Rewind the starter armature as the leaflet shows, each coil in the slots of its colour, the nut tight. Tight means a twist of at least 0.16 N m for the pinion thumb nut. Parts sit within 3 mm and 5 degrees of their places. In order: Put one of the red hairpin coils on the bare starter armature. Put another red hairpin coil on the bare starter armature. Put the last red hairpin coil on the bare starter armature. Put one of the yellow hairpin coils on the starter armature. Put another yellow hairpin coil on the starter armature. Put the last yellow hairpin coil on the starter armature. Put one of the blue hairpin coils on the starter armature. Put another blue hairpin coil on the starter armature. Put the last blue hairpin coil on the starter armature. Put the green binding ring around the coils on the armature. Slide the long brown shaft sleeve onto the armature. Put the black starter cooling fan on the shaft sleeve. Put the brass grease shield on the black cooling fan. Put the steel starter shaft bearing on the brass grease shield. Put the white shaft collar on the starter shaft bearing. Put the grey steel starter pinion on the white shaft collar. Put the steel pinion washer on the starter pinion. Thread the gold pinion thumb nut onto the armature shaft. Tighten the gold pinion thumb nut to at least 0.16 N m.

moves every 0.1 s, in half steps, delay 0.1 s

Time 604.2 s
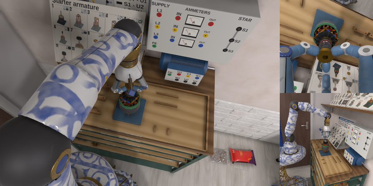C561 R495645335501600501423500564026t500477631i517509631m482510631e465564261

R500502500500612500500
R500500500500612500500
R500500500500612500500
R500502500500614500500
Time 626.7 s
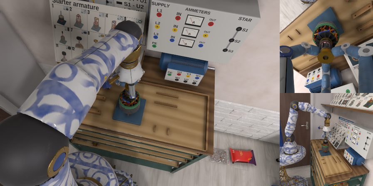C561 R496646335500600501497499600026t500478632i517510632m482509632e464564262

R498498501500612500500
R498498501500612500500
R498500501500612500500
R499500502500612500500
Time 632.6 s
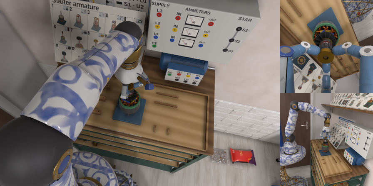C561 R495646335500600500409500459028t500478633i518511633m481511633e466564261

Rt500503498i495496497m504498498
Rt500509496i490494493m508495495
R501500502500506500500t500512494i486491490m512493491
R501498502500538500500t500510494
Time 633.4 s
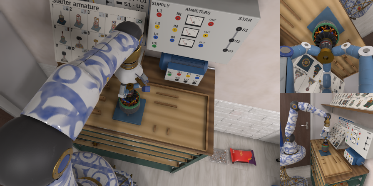C561 R495647335500600500401500516024t500478632i517510632m484510631e465564262

R500498500500604500500
R500498500500604500500
R500498500500602500500
R500498500500604500500
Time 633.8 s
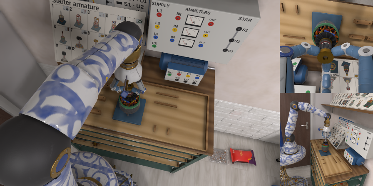C561 R495647335500600500431500573024t500478632i517510632m484510631e465564262

R500498500500604500500
R500498500500604500500
R500498500500602500500
R500498500500602500500
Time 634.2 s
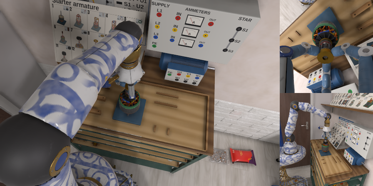C561 R495647335500600500499500600024t500478632i517510632m483510631e465564262

R498498501500604500500i489491492m509492493
R498498501502604499500
R498498501502604499500
R498498499500604500500
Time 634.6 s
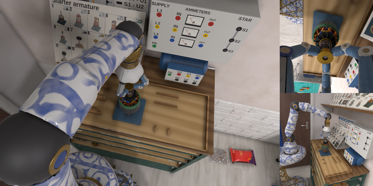C561 R496647335500600500574499567025t500478632i517510632m483510631e464564263

R498498501500600500500
R498498501500584500500
R498498501500566500500
R498498501500554500500
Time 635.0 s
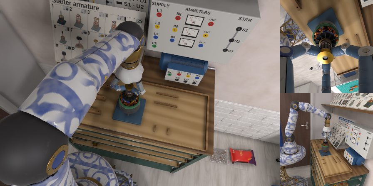C561 R496647335500600500599500516025t500478632i517510632m483510631e464564263

R498498501501552498500
R498498501501552498500
R496498501500552500500
R496498501500552500500
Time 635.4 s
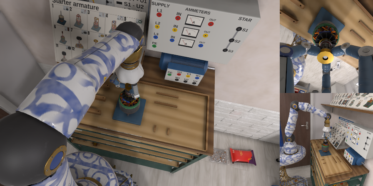C561 R496647335500600501598500478025t500478632i517510632m483510631e463564263

R498498501500552500500
R498498501500552500500
R499498502500552500500
R497498503500552500500m508490493
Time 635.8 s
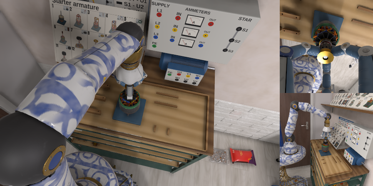C561 R496647335500600500582500443024t500478632i517509632m484511631e463564263

R497498503500552500500
R499498502500552500500
R499498502499552498500
R499498502499540498500i487495492m507487493
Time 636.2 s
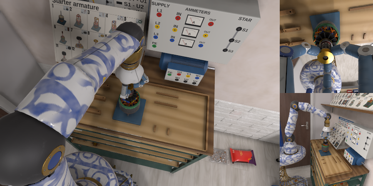C561 R496647335500600500556500417024t500478632i518507632m485512631e463564263

R499498502500528500500
R499498502500520500500i486497492m505485493
R499498502500518500500
R499498502500518500500
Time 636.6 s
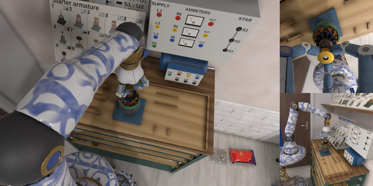C561 R496647334500600500539500408024t500478632i519507632m485513631e463564263

R499498502500518500500i485498492m504484492
R500500500500494500500
hold
hold
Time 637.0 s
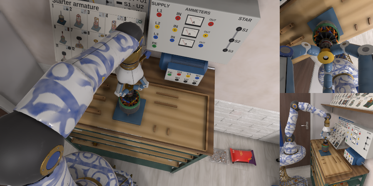C561 R496647334500600500537500407024t500478632i518507632m485512631e463564263

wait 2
Rt500505497i492499496m504492496
Rt500501500i499500500m501499500
Rt500499500i501500500m499500500
Rt500498500i501501500m498500500
Rt500498500i501501500m497500500
Rt500497500i501502500m497500500
Rt500495500i506505500m493502500
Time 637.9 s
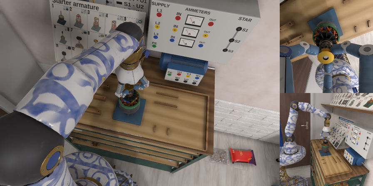C561 R496647334500600500537500407030t500475632i521508633m483514632e463564263

Rt500496500i505506500m493501501
Rt500498500i503504500
Ri501502500
R500496500i500501500
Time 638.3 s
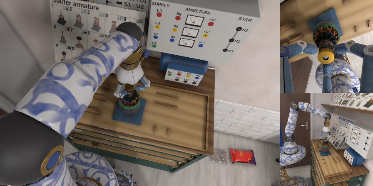C561 R496647335500600500537500407041t500471632i525513633m476515632e463564263

R500488500
R500478500t500496501i503503501m496502501
R500464500t500493506i507505507m492504507
R500452500i507504506
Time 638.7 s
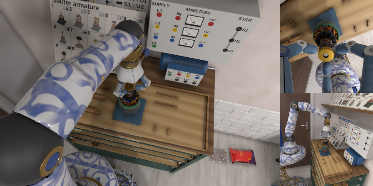C561 R496644335500600500537500407045t500469633i526515633m474516633e462564262

R500442500
R500440500t500498502
R500442500t500498501
R500450500t500499500
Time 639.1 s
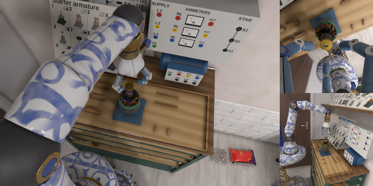C561 R496632335500600501537500407058t500464639i532518639m468519639e462563260

R500464500t500500499
R501478502t500499500
R501488502
R500494500
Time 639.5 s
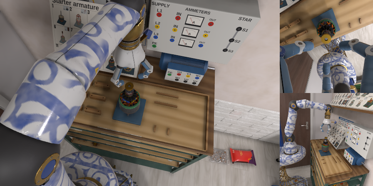C561 R496625335500600500537500407059t500463639i532518639m468519639e462564260

hold
hold
hold
hold
